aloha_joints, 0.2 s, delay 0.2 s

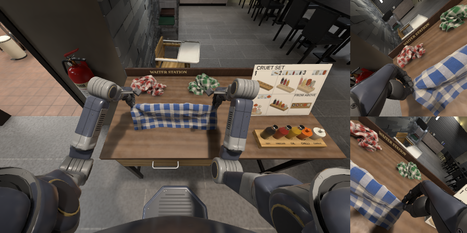R joints -7 30 12 103 -3 -95 -7, 533 -211 957, -1 0 -100, 100 0 -1, 0, tips 16 38 125, 26 48 125, 6 47 125, -10 43 56, -22 42 51. L joints 43 41 -51 102 24 -89 19, 538 226 955, 0 0 -100, -100 1 0, 0, tips 15 -40 125, 22 -53 123, 6 -51 125, -10 -43 56, -22 -42 51. Torso joints 600. Base. Head 0 54. Camera 107 0 1451, 58 0 -81, 0 -100 0
[0.747, 0.709, -0.895, 1.775, 0.411, -1.552, 0.333, 0.00, 0.015, -0.040, 0.125, 0.022, -0.053, 0.123, 0.006, -0.051, 0.125, -0.010, -0.043, 0.056, -0.022, -0.042, 0.051, -0.121, 0.522, 0.216, 1.796, -0.046, -1.666, -0.119, 0.00, 0.016, 0.038, 0.125, 0.026, 0.048, 0.125, 0.006, 0.047, 0.125, -0.010, 0.043, 0.056, -0.022, 0.042, 0.051, 0.600, 0.000, 0.000, 0.000, 0.000, 0.949]

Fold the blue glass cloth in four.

[0.717, 0.775, -0.852, 1.789, 0.453, -1.624, 0.353, 0.00, 0.019, -0.076, 0.106, 0.020, -0.041, 0.118, 0.004, -0.033, 0.115, -0.010, -0.043, 0.056, -0.022, -0.042, 0.051, -0.113, 0.596, 0.208, 1.804, -0.058, -1.748, -0.125, 0.00, 0.020, 0.075, 0.106, 0.018, 0.033, 0.117, 0.004, 0.031, 0.115, -0.010, 0.043, 0.056, -0.021, 0.042, 0.051, 0.600, 0.000, 0.000, 0.000, 0.000, 0.949]
